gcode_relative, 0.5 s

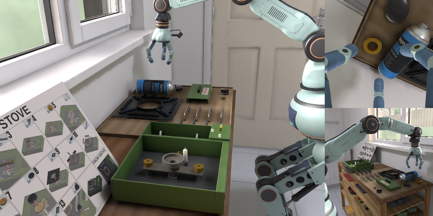R 632 -58 156, 7 0 -100, 0 100 0, 74, tips 0 -45 147, 39 22 147, -39 23 147. Base. Camera 291 1393 497, 21 -91 -37, -98 -22 -3

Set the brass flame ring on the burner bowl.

G91 G1 X35.4 Y-0.2 Z-81.1 A-0.1 B-0.1 C-0.5 S73.5
